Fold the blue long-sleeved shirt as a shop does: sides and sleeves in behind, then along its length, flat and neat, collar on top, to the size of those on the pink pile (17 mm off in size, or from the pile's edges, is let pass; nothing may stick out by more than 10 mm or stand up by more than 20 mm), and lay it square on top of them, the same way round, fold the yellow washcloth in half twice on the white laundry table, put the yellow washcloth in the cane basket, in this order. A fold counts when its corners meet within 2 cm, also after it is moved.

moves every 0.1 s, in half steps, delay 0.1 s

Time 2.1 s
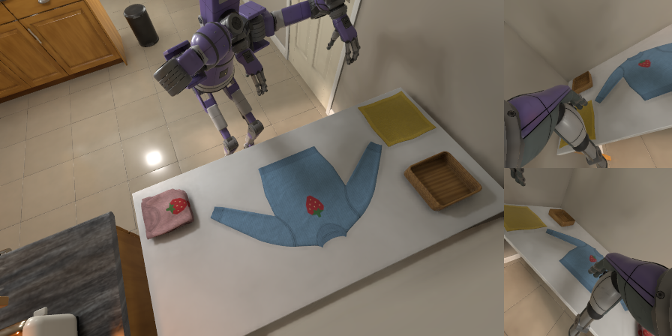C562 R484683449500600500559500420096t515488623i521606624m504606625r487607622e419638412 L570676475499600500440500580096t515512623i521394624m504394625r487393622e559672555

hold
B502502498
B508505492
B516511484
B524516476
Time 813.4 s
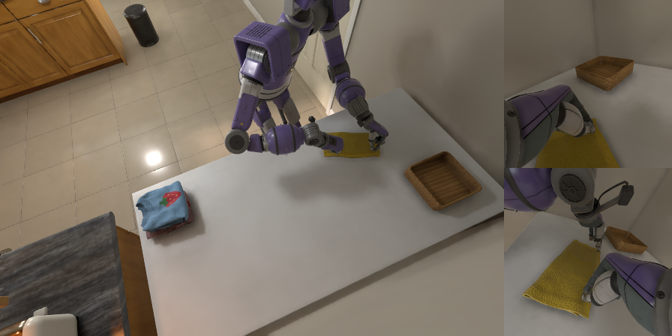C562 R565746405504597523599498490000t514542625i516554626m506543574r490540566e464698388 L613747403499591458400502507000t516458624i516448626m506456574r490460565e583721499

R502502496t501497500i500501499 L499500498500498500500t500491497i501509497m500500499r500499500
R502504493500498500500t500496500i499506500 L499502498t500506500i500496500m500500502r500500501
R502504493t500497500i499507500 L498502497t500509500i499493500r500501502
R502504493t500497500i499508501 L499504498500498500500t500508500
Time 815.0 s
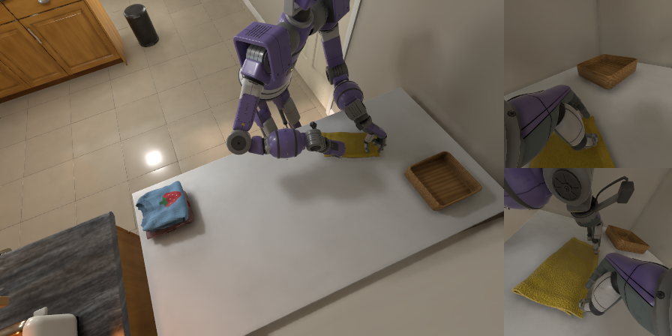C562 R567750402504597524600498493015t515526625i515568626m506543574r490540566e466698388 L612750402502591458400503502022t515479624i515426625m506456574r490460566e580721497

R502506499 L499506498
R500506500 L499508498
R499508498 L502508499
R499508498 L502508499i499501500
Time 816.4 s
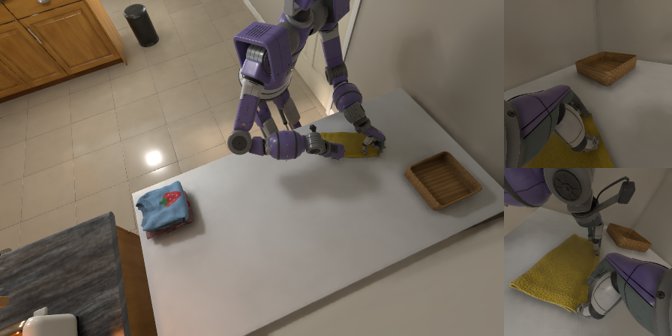C562 R567753401504597524600497493025t515519625i515575626m506543574r490540566e467699388 L612753401501591458400503502025t515481624i515425625m506457574r490460566e579721497

R500508503 L500506497
Lt500500501
Ri500499500
Rt501500500
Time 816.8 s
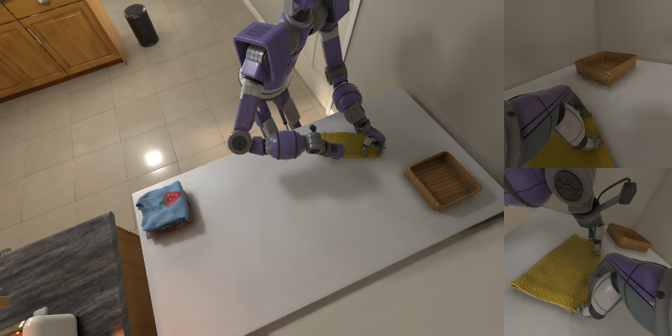C562 R567754401504597524600498493025t515519624i515575626m506543574r490540566e467699389 L612754401501591458400502502025t516480625i515425625m506457574r490460566e579721496

Rt501502500i500498500 Lt499499500
Rt501505499i500496499 L499506498t499495499i500504499
R503506500t501510498i501490498m500500498r500501498 Lt500489498i501510499m500500498r500499498
Rt501520496i502481496m500500497r500500497 L497506500t501479495i502519496m500500497r500500497
R504506499t502528491i504472491m500500497 L497504500t502470490i504528491m500500497
R504504499t502530489i504470488m500500497r500500497 L498504501t502469488i504527489m500500497r500500497
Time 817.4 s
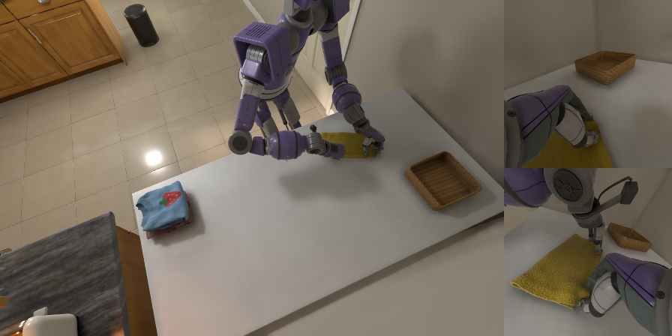C562 R568754401504597524600498493000t517540620i518557622m506543571r490540563e467700389 L611754400501591458400502502000t518462621i518445621m506457571r490460563e579721496

R504502499t501517494i502483493m500500497r500500497 L497502500t500483494i501513495r500500497
R504504502t500508498i500490497m500500497 L497502500t499488496i500509497r500500498
R504506502t499503500i499494499m500500497r500500497 L497504500t498503502i499497502m500500504r500500504
R504508499t500501501i500496500m500500497 L494504499t498514504i498488504
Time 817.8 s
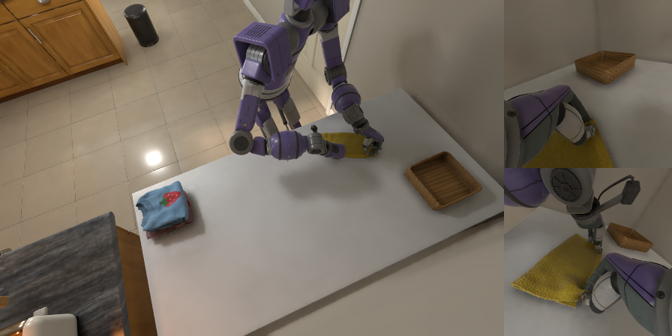C562 R569754402504597524600497493000t516540621i517556623m506543567r490540559e468700389 L611754400502591458400503502000t517462622i516442623m506457572r490460563e578721496

R504508499t500500501i500498500r500501497 L494506499i498488504m500500503
R504508499t500499501i500500501r500500499 L494506499t497514503i498490503m500500502
R504508499t499497501i499503501m500500502r500500503 L494508499t497509502m500500501
R504506499t499494502i499506502m500500504r500500507 L494508499t498499500i500503499
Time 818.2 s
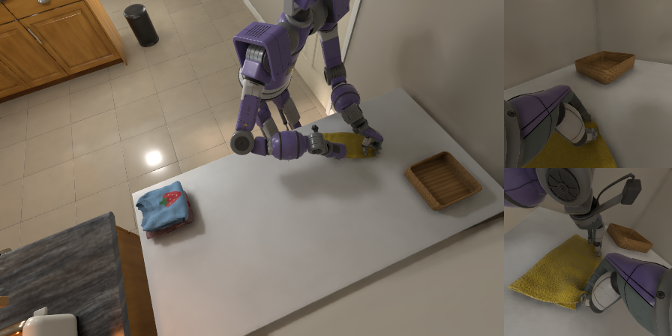C562 R569754401504597524600497493000t516537622i516556623m506543567r490540560e469701389 L610754400502590457400503502011t517470624i515432626m506457574r490460566e578721496

Rm500500508r500500508 L494508499t499492499i501510498m500500498r500500499
R504506499t499499501i499502501r500500505 L494508499t500483495i503519494m500500497r500500497
Rt500507499i501494499m500501502r500500499 L496508501t501474490i504526489m500500497
R504508499t501518494i503484494m500500497 L496506501t502469485i506529485m500500497r500500497
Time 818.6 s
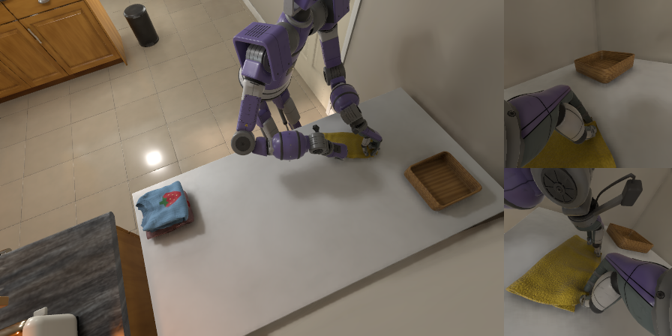C562 R570754401504597524600497493000t516536623i516557624m506543573r490540565e470701389 L609754400501591458400503502000t518461622i516444623m506457572r490460563e577722496

R504506499t503529487i505474487r500500497 L496504501m500500497r500500497
R504506499t503530485i505473485m500500497r500500497 L494504499t502472485i506527485m500500497
R506506501t503529486m500500497r500500497 L494506499t502471484i506529484m500500497r500500497
Rt503530484i505472484m500500497r500500497 L494506499i506530484m500500497r500499497
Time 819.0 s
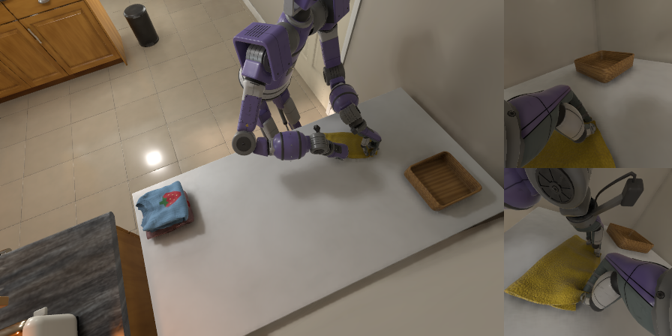C562 R571754401504597524600497493000t516539623i517555624m506544568r490541561e471702389 L608754400502591458400503502000t518459622i516443624m506456568r490460560e577722496

R504504499t503531484i506471483m500500497r500500497 L494506499t502471485m500500497
R504506499i506470483m500500497 L494506499m500500497r500499498
R504506499m500500497r500501497 L494506499t502470484i506531483m500500497r500499498
R504506499t503532484 L494506499
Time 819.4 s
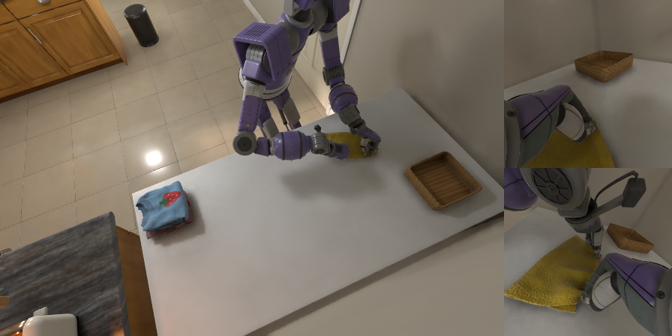C562 R572754401504597524600497493000t516539623i516554624m507544565r490541558e472702389 L607754400502591458400503502000t518459622i516443624m507456565r490458557e576722496

Rt504532483m500501498 Lm500499498r500499499
Rr500501499 Lr500499499
Ri507469482 L497508500
Rm500501499r499502499
hold
Rt504533483
hold
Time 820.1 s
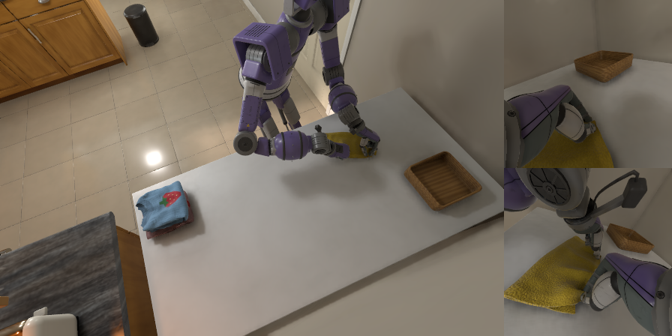C562 R572754401504597524600497493000t516539623i516554624m507545563r489544555e472702389 L607754400502590457400503502000t518459622i516443624m507455563r490457556e576722496

hold
R498498501 L498498501
R500488503498500501500 L500490503
R501482504 L501482504
R500476507 L500476507t502469484
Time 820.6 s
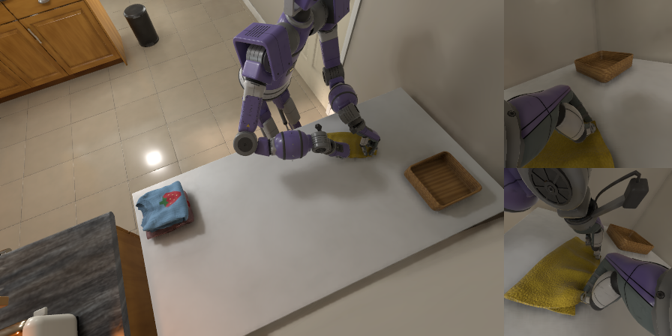C562 R572751402504597524600498493000t516539623i516555624m507545563r489544555e472702389 L607751401502591458400503502000t518459622i516444624m507455563r490457556e576722496

R500474510 L500476510500498500500
R501476512 L500476510
R501474514 L501474512i506532482
R499474516 L501476514e523496510
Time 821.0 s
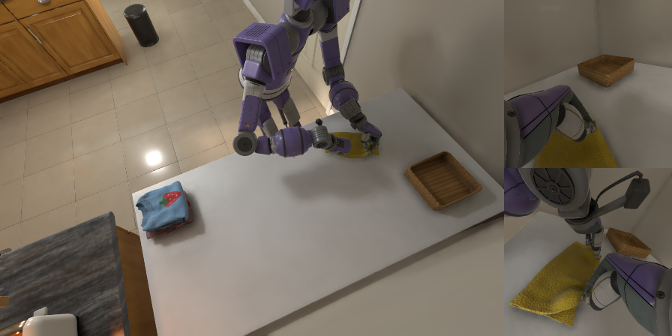C562 R572746404504597524600498493000t516539623i516555624m507545563r489544555e472701388 L607746403502591458400503501000t518459623i516443624m507455563r490457556e577722497

R499476518 L502476519e535492513
R500476520 L502476519t502469483e528494514
R500476520 L502478519
R499478521 L500480520
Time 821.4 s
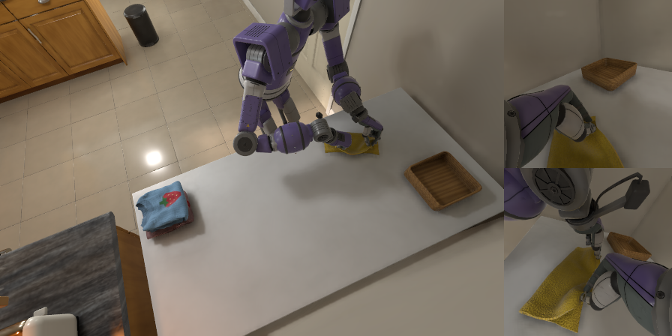C562 R572740409504597523600498493000t516539623i516555624m507545563r489544555e472701388 L607741408502591458400503501000t518459623i517443624m507455563r490457556e582721500

R499480521 L500482520
R500482520 L500482520
R500484520 L503484520
R500486520 L503486520
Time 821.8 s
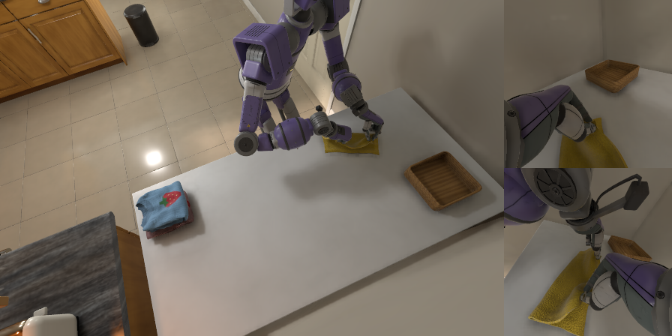C562 R572736413504597523600498493000t516539623i516555624m507545563r489544555e473702388 L607737412502591458400503501000t518459623i517443624m507455563r490457556e583721503

R500486520 L502488519
R501490517 L499490516
R500494510 L500494510
hold
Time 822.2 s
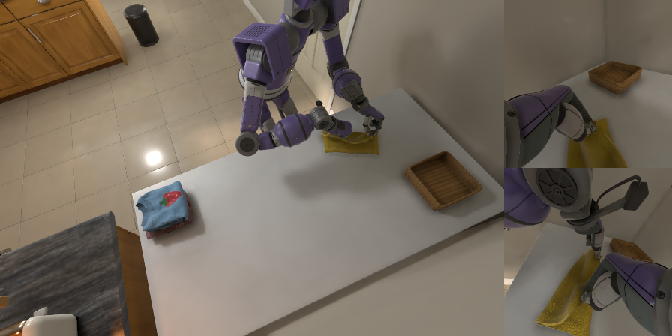C562 R572734416504597523600498493000t516539623i516555624m507545563r489544555e475703388 L608735415502591458400503501000t518459623i517443624m507455563r490457556e583722506

hold
hold
hold
hold
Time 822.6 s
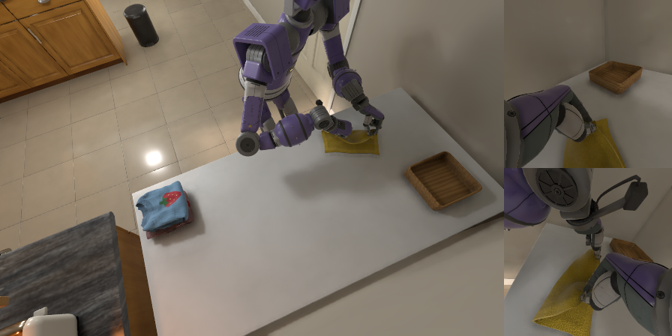C562 R572734416504597524600498493000t516539623i516555624m507545563r489544555e475703388 L608735415502591458400503501000t518459623i517443624m507455563r490457556e583722506

hold
hold
hold
hold
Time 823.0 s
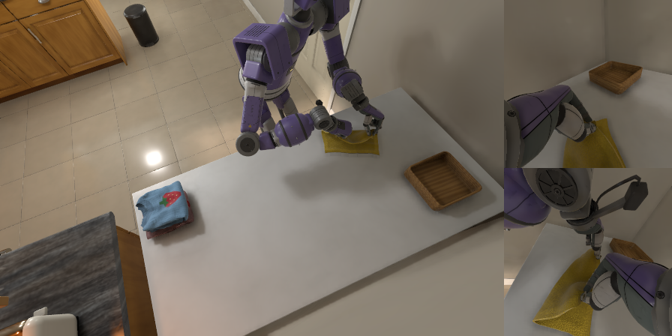C562 R572734416504597524600498493000t516539623i516555624m507545563r489544555e475703388 L608735415502591458400503501000t518459623i517443624m507455563r490457556e583722506

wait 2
R499506496 L499506496
R500512490 L499512488
R499516486 L501514484
R501518484 L502514483
R501520484502500499500 L501518484498502501500
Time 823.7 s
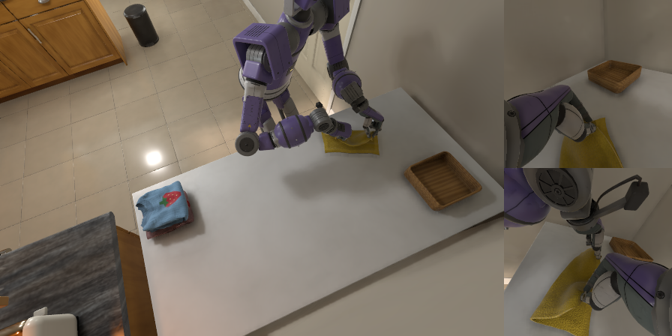C562 R572737414504597524600498493000t516539623i516555624m507545563r489544555e473702388 L608737413502591458400503501000t518459623i517443624m507455563r490457556e583722504

R501520484 L499520486
R499522483 L499520486
R499524483 L501522484
R499524486 L501524484
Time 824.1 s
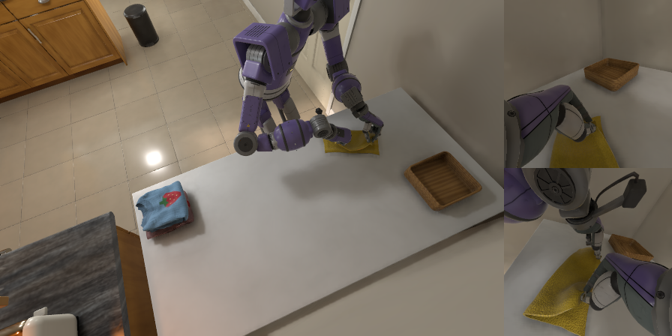C562 R572741410504597524600497493000t516539623i516555624m507545563r489544555e472702389 L608742409501590457400502502000t518459623i517443624m507455563r490457556e581722502

R499524488 L500524487e501498494
R499526488 L501524492e502498496
R500526490 L500524493e500500497
R500522493 L498522494
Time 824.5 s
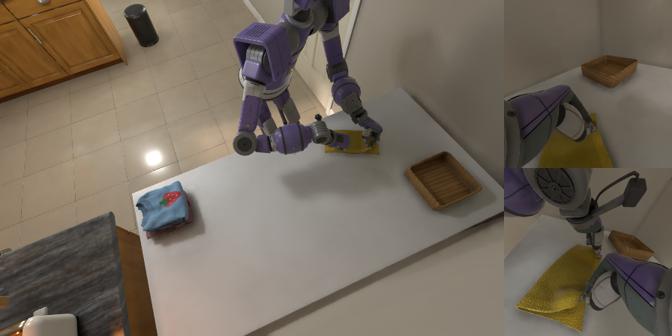C562 R572747408504597524600497493000t516539623i516555624m507545563r489544555e471702389 L608747407501590457400502502000t518459623i517443624m507455563r490457556e581722501

R500522493 L501520494
R501520494 L501520494
R500518497 L500518497
R500512500 L499510498
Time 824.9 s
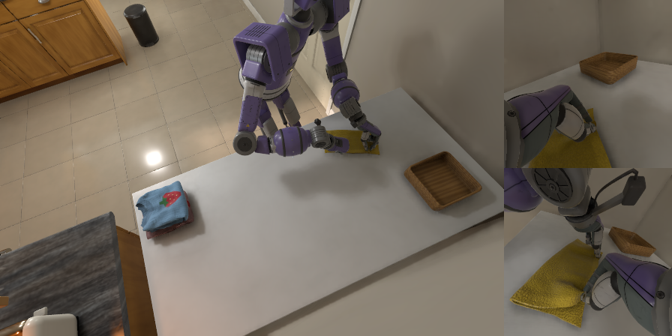C562 R572751406504597524600497493000t516539623i516555624m507545563r489544555e471703390 L608752405501590457400502502000t518459623i517443624m507455563r490457556e581722501

L500504500
hold
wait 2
R500502500 L500502500502500499500
R501504502498502501500 L502504499
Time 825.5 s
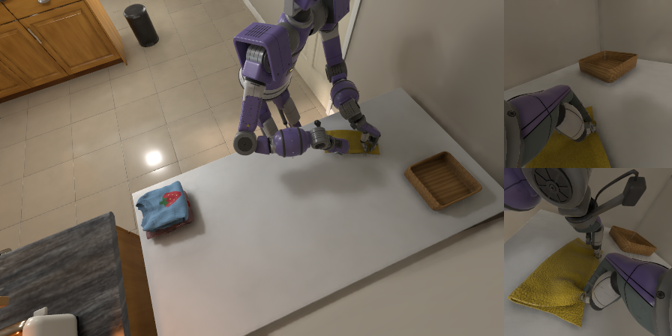C562 R572752406504597524600497493000t516539623i516555624m507545563r489544555e471703390 L608753405501591458400502502000t518459623i517443624m507455563r490457556e580722501

hold
Rt503531485i506470484 Lt502470484i506531483
R499502498500498500500t502527488i505474487 Lt502471485i506530484
R497502500t502525489i505476488 L503500500500502500500t501475488i505526487
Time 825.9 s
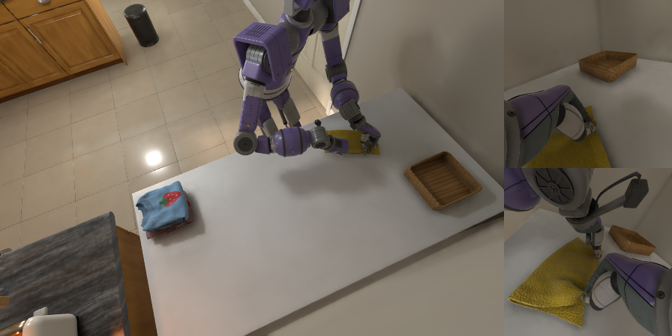C562 R572752407504597524600498493000t516539623i516555624m507545563r489544555e472703390 L608753405502591458400503502000t518459623i516443624m507455563r490457556e580722501

R497502500500498500500t501519492i503482492m500500502r501499502 L504500499500504500500t501481492i504521491
R496502501t500505498i501494498m500498506r501499505 L504500499500504500500t500483493i503518493
R496504501500498500500t498496500i498503500m500497509r501497508 L504500499t499488496i502514495m500500502r500501502
R496502501500498500500t497494501i495505501m500498508r500499506 L504500499500504500500t498499499i500503499m500501504r500501505
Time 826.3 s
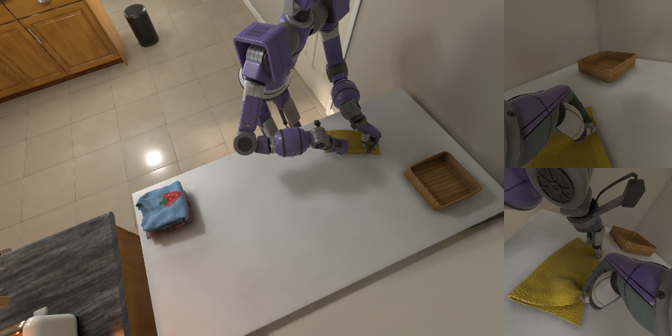C562 R571753407504597524600497494000t517539624i519555625m507544566r490542559e471703390 L609753405501591458400503504000t517460623i516443625m507455563r490457556e581722501

R496500498500498500500t499492501i497507501m500500506r500499505 L506502498t498507501i500496501m500501509r500502509
R497500500500498500500t499492501i498507500m500500502r500499503 L506502498500504500500i499496501m500501506r500502508
R497502500t499492501i498507500m500501502 L503500498t497509501i499493501r500501505
R496502501500498500500t499494501 L503500498500504500500t498508501m500500502r500500502
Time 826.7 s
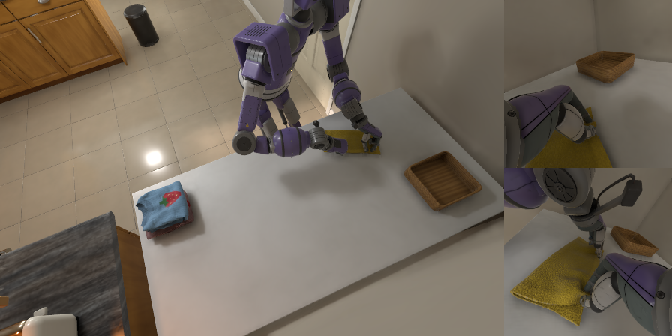C562 R571753407504597524600497495007t515532624i515563625m507543574r490540565e470702390 L610753405500591458400503507002t516466624i516440625m507457570r490460565e583721502

R494500499t500492500i499505500r500500501 Lt498510501i499492500r500500501
R494500499500498500500t500492500i499504500 L504502499500504500500i499494500m500500502
Rt500492500 L504502499t499508500i499493500m499500502
R497502500500498500500t500492500i500502500 L504502499500504500500t499507500i500494500m499500502
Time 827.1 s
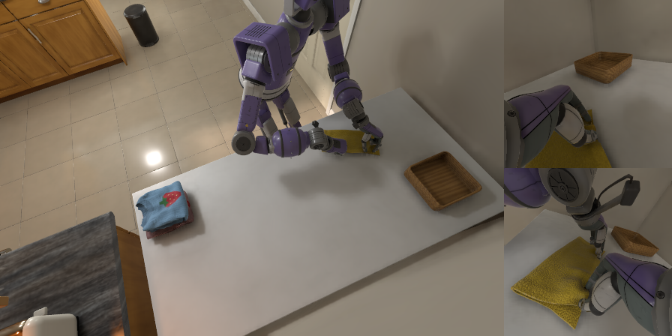C562 R570753406503597524600497497016t515524624i515568625m507544575r490540566e470702389 L611753405498591458401503510014t515474625i515433625m507457573r490460566e584721502

R496502501 L504502499t499507500i500494500
R496500501500498500500t500495500i500502500 L504502499500504500500t499507500i500494500m500500501
R497500500t500497500i500502500 Li500497500
R497500500500498500500t500499500i500504500 L504500499500504500500t499506500i500500499
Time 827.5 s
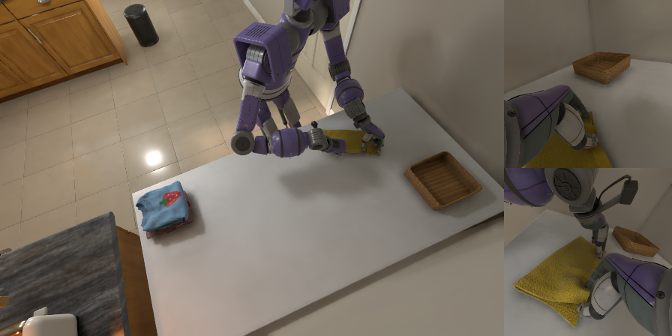C562 R569753407503597524600497498023t515519624i515569625m507544575r490540566e469701389 L611753404497591458401503512023t515479624i515426625m506457574r490460566e585721503

R497500500t500503500i500503500 L503500498t499501500i500502500
R497500500500498500500t500501500i500504500 L503502498500504500500t500495499i501505499m500500499
R496500498t500501500i500503500 L503502498t500498500i500500501
R496500498500498500500t500498500i500503500 L506500498500502500500t500496500i500502500
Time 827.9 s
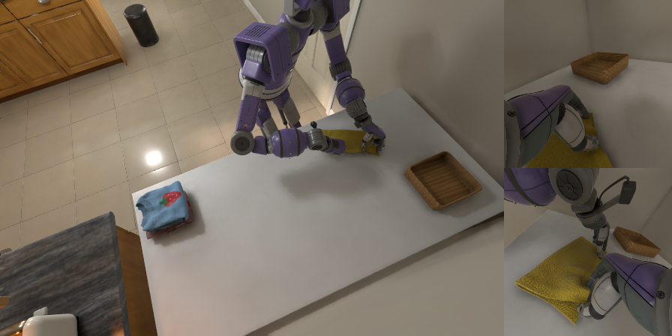C562 R568753406503597524600497499024t515520624i515574625m507544575r490540566e468701389 L612753404496591458401502515021t515479624i516429625m506457574r490460566e586720503

R496500501 L506500498500504500500t500498500i499500500
R496500501500498500500 L506502498t500500501i500499500m500500501
Lt500502500i500496500
Lt500502500
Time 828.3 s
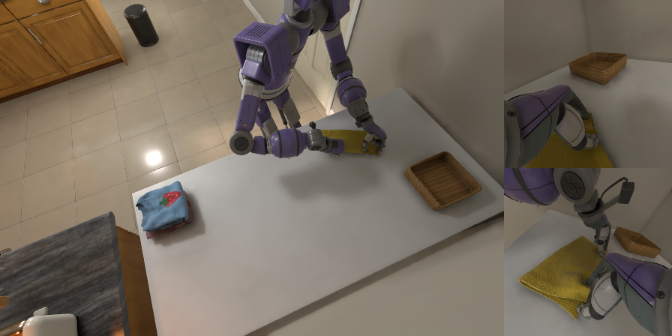C562 R567753406502597524600497501026t515519624i515576625m507544575r490540566e468700388 L613753404495591458401502517022t515480625i515428625m506457574r490460566e587720503

Lt500502500
Lt499502500
hold
hold
R500490500 L500496500t499502500
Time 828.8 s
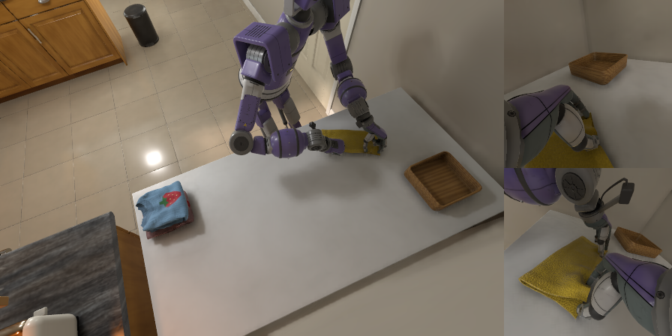C562 R567753407502597524600497501026t515519624i515575625m507544575r490540566e468700388 L613753404495591458401502517025t516481624i515425625m506457574r490460566e587720503

R500482500 L500492500
R500482500 L500490500
R500486500t500501500 L500490500
R502492499500498500500t501505500i501495500m500500499r500500499 Lt500494499i500505499m500500499r500500499
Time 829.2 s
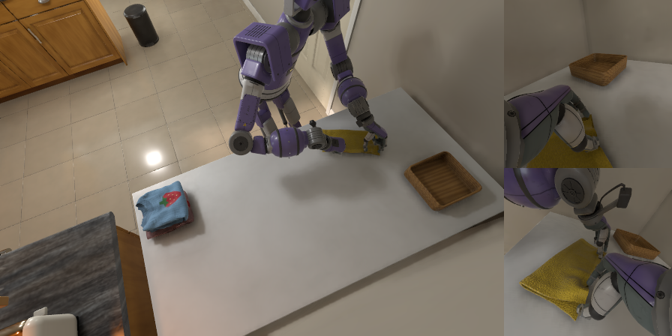C562 R567749407502597524600497501026t515519624i515575625m507544575r490540566e468699388 L613751404495591458401502517027t515483624i515425625m506457574r490460566e587720503

R504496499500496500500t500502500i500498500m499500500r499500500 L497496500t500498500i500501500m500499500r500500501
R507500502500494500500t500505499i500495499m500500499r500500499 L494496502500498500500t500493499i500506499r500500499
R511500504500494500500t501512498i501489498m500500497r500500497 L491496504t501484497i501515497m500500497r500500497
R512500503500494500500t500502500i500497500m500499500r501500500 L491498504499498498500t500499500i500501500m500501500r499500500
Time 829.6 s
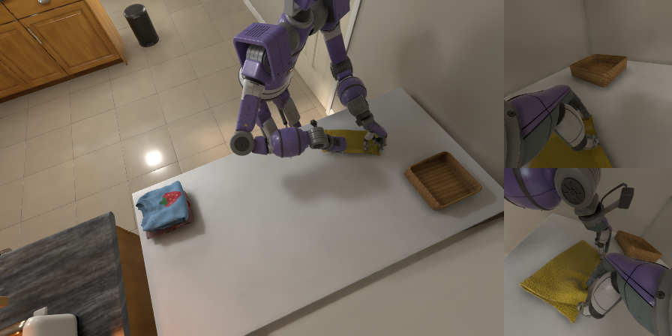C562 R569749407502597524600497504017t515525623i515569625m506544573r490540565e470699387 L612750404495591458401502516015t515475623i516432624m506456573r490460565e586720503

R514500502500492500500t501507499i501492499m500500499r500500499 L491500504499496498500t501491499i501508499m500500499r500500499
R512500503500492500500t499495501i499505501m500500502r500500502 L491500504t499506502i499494502m500500502r500500502e500500500
R510500503501494502500i499503501 L492498503500498500500t500504501i499496501
R506502501500496500500i499505501 L497500502i499495501
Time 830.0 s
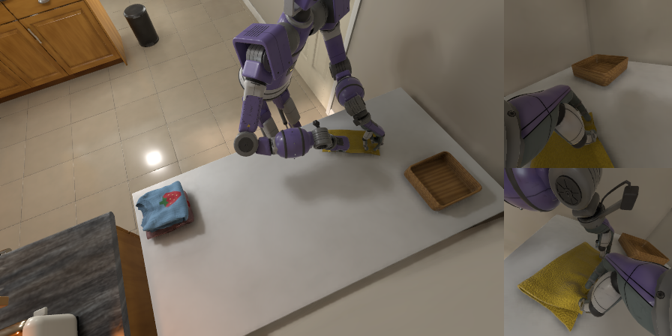C562 R571749407500597524599498510016t515525624i515569625m506543574r490540566e473700386 L610750405497590457401503514016t515475624i515431625m506457574r490460566e586720504

R503504500500498500500 L498504501
R500508500 L500506500
R500512500 L500508500
R500516500 L500512500
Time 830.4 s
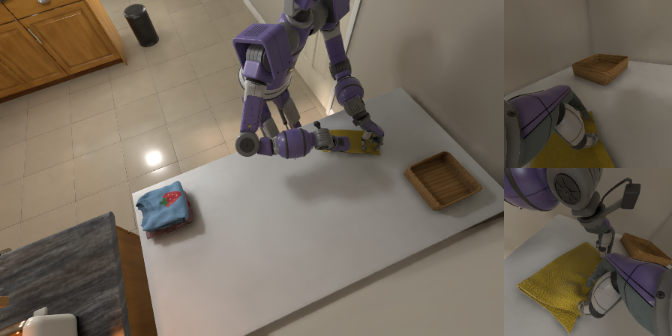C562 R571750407500597524599498511018t515524624i515570625m506544574r490540566e474701387 L610751405497591458401503514017t515476624i515431625m506457574r490460566e585721504

R500516500 L500512500
R500510500 L500508500
hold
hold
